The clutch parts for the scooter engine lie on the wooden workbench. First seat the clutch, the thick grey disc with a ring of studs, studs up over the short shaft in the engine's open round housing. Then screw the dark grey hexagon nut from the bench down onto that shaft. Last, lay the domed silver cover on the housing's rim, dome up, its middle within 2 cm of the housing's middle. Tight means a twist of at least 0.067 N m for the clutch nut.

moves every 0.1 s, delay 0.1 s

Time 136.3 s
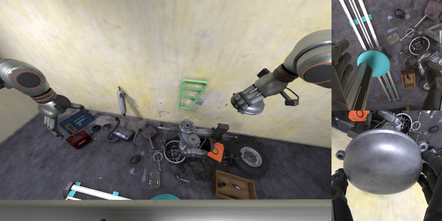C548 R591584336492597521407500464120t500425645i523560647m500562647r477559648e654543262 L395603322500600500554500584116t500567645i523434646m500434647r477434647e344547257 E500549

hold
hold
R500500500 L500501500
R500502500e500503500 L500503500e500503500
R500506499e500507500 L500507500e500507500
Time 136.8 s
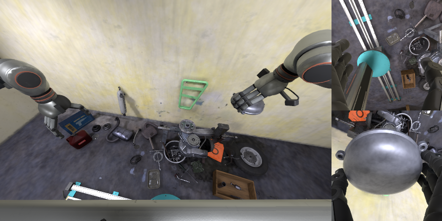C548 R591584336492597521407500464120t500424645i523560647m500562648r477558648e654543262 L395603322500600500554500584116t500567645i523434646m500434647r477434647e344547257 E500549

R500510500e500511500 L500511500e500512500
R500514500e500515500 L500515500e500516500
R499518500e500519500 L500519500e500519499
R499521500e500522500 L499522500e500521500
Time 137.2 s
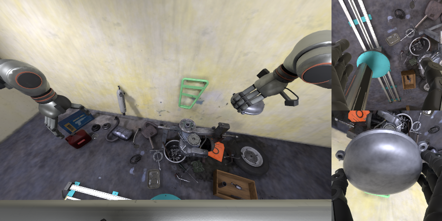C548 R591584336492597521407500464120t500424645i523560647m500562648r477558648e654543262 L396603322500600500554500584116t500567645i523434646m500434647r477434647e344547257 E500549

R500524500e500523500 L499525500e500523500
R500526500e501523499 L500527500e500523500
R500522499e500521499 L500522500e500521500
R500520499e500521500 L500520499e500521500
